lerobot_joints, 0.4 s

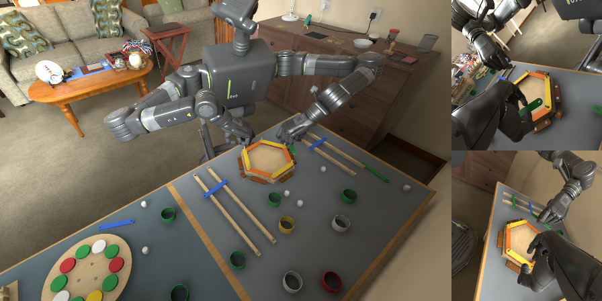R joints 97 57 -65 128 103 -70 -8, 401 -117 93, 0 0 -100, 19 98 0, 12, tips 17 27 106, 17 67 108, 7 43 74, -10 40 66, -21 39 59. L joints 117 43 -93 109 123 -63 -43, 442 65 79, 0 0 -100, 23 97 0, 4, tips 18 -33 107, 18 -59 108, 6 -44 64, -10 -42 57, -22 -41 52. Torso joints 119. Base. Camera 940 -333 637, -68 20 -70, 31 95 -3
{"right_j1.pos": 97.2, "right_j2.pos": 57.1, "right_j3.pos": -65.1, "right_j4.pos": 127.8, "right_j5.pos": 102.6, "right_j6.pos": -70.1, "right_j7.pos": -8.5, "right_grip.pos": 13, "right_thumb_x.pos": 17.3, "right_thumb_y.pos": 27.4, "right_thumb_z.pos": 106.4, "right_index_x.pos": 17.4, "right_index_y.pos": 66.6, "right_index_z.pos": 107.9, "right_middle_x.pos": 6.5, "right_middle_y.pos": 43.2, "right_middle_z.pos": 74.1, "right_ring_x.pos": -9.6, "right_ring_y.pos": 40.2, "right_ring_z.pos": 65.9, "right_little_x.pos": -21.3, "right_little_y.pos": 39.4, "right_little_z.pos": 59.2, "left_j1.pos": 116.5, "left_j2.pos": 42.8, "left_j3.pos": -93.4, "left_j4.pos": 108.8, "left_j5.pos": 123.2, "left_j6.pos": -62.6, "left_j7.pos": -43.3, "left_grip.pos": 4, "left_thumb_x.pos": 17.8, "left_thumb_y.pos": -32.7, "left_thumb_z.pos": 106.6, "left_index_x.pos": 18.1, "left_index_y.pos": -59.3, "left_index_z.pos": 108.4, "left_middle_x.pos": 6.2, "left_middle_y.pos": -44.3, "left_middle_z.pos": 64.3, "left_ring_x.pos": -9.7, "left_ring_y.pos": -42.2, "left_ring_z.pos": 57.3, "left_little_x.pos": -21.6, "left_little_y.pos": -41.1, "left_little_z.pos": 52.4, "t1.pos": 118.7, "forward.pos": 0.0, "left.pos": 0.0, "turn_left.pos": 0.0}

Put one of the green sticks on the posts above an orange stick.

{"right_j1.pos": 97.2, "right_j2.pos": 57.1, "right_j3.pos": -65.1, "right_j4.pos": 127.7, "right_j5.pos": 102.6, "right_j6.pos": -70.1, "right_j7.pos": -8.5, "right_grip.pos": 13, "right_thumb_x.pos": 17.3, "right_thumb_y.pos": 26.7, "right_thumb_z.pos": 106.4, "right_index_x.pos": 17.4, "right_index_y.pos": 66.6, "right_index_z.pos": 107.8, "right_middle_x.pos": 6.5, "right_middle_y.pos": 43.2, "right_middle_z.pos": 74.2, "right_ring_x.pos": -9.7, "right_ring_y.pos": 39.9, "right_ring_z.pos": 66.0, "right_little_x.pos": -21.5, "right_little_y.pos": 39.8, "right_little_z.pos": 58.7, "left_j1.pos": 114.6, "left_j2.pos": 41.9, "left_j3.pos": -95.8, "left_j4.pos": 107.4, "left_j5.pos": 123.3, "left_j6.pos": -61.9, "left_j7.pos": -44.8, "left_grip.pos": 0, "left_thumb_x.pos": 18.3, "left_thumb_y.pos": -35.9, "left_thumb_z.pos": 105.2, "left_index_x.pos": 18.7, "left_index_y.pos": -55.3, "left_index_z.pos": 106.7, "left_middle_x.pos": 6.2, "left_middle_y.pos": -44.3, "left_middle_z.pos": 64.3, "left_ring_x.pos": -9.9, "left_ring_y.pos": -41.5, "left_ring_z.pos": 57.8, "left_little_x.pos": -21.2, "left_little_y.pos": -41.1, "left_little_z.pos": 52.4, "t1.pos": 119.0, "forward.pos": 0.0, "left.pos": 0.1, "turn_left.pos": 0.0}
